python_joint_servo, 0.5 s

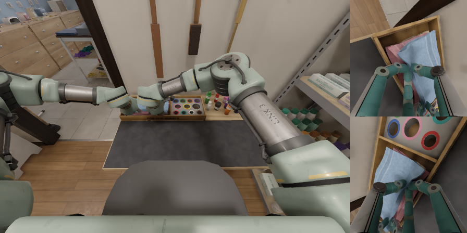R joints 99 -6 -115 84 -135 81 85, 573 95 57, 52 -3 -86, -85 13 -51, 1, tips 0 -13 145, 5 4 141, -6 4 142. L joints 101 43 -120 114 -147 73 78, 573 233 59, 53 5 -85, 82 20 53, 1, tips 0 12 144, 7 -4 142, -4 -4 141. Torso joints 268. Base. Head 0 49. Camera 105 2 540, 66 0 -75, 0 -100 0
right.servo_j([1.720, -0.105, -2.016, 1.473, -2.355, 1.407, 1.477])
right.gripper.move(0.001)
right.move_thumb(0.000, -0.013, 0.145)
right.move_index(0.005, 0.004, 0.141)
right.move_middle(-0.006, 0.004, 0.142)
left.servo_j([1.769, 0.746, -2.098, 1.984, -2.574, 1.269, 1.353])
left.gripper.move(0.001)
left.move_thumb(0.000, 0.012, 0.144)
left.move_index(0.007, -0.004, 0.142)
left.move_middle(-0.004, -0.004, 0.141)
torso.move(0.268)
base.move(0.000, 0.000, 0.000)
head.move(0.000, 0.849)

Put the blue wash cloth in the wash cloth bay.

right.servo_j([1.721, -0.104, -2.015, 1.474, -2.355, 1.407, 1.477])
right.gripper.move(0.030)
right.move_thumb(0.000, -0.022, 0.147)
right.move_index(0.020, 0.012, 0.147)
right.move_middle(-0.021, 0.012, 0.148)
left.gripper.move(0.030)
left.move_thumb(0.000, 0.023, 0.147)
left.move_index(0.019, -0.012, 0.147)
left.move_middle(-0.021, -0.011, 0.147)
